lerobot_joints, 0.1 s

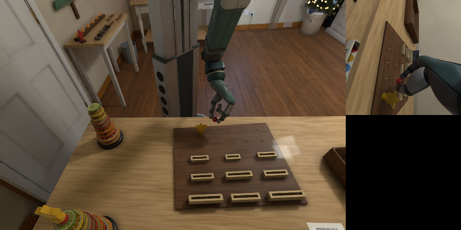R joints 35 87 121 -77 -50, 351 -222 77, 3 -58 -81, 100 5 0, 8, tips 15 30 125, 16 62 126, 7 44 69. Torso joints 902. Base. Camera 597 -621 564, -55 43 -71, 67 74 -7
{"j1.pos": 34.9, "j2.pos": 86.8, "j3.pos": 120.8, "j4.pos": -77.2, "j5.pos": -49.9, "grip.pos": 8, "thumb_x.pos": 15.2, "thumb_y.pos": 30.3, "thumb_z.pos": 124.5, "index_x.pos": 15.7, "index_y.pos": 61.5, "index_z.pos": 125.9, "middle_x.pos": 6.6, "middle_y.pos": 44.0, "middle_z.pos": 68.8, "t1.pos": 901.7, "forward.pos": 0.0, "left.pos": 0.0, "turn_left.pos": 0.0}

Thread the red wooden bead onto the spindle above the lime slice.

{"j1.pos": 40.9, "j2.pos": 80.2, "j3.pos": 129.4, "j4.pos": -79.0, "j5.pos": -49.5, "grip.pos": 0, "thumb_x.pos": 15.9, "thumb_y.pos": 35.6, "thumb_z.pos": 123.5, "index_x.pos": 16.1, "index_y.pos": 56.4, "index_z.pos": 124.3, "middle_x.pos": 6.6, "middle_y.pos": 44.0, "middle_z.pos": 68.6, "t1.pos": 901.7, "forward.pos": -0.2, "left.pos": 0.0, "turn_left.pos": 0.0}
